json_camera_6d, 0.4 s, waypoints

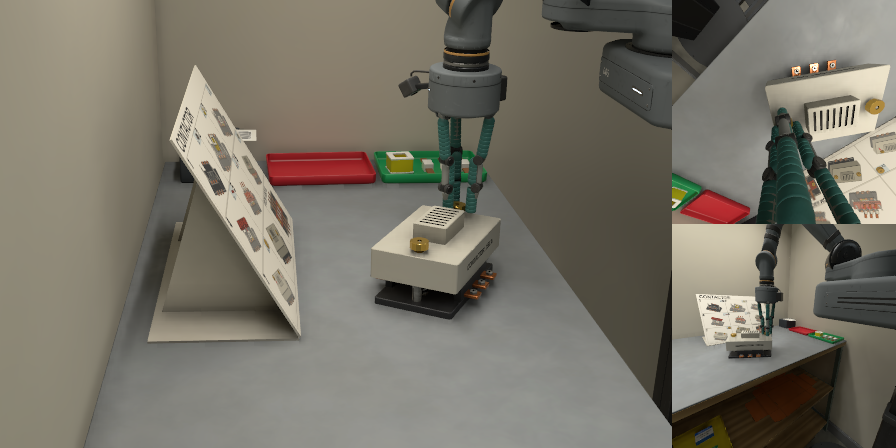R 178 -33 1412, -1 93 36, 13 36 -92, 23. Base. Camera 1427, 1 -93 -36
{"arm": {"position": [0.178, -0.033, 1.412], "rotation": [0.991, -0.039, 0.129, 0.134, 0.358, -0.924], "gripper": 0.023}, "base": [0.000, 0.000, 0.000]}

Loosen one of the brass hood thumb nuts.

{"arm": {"position": [0.177, -0.034, 1.412], "rotation": [0.909, 0.158, -0.386, -0.417, 0.321, -0.850], "gripper": 0.038}, "base": [0.000, 0.000, 0.000]}
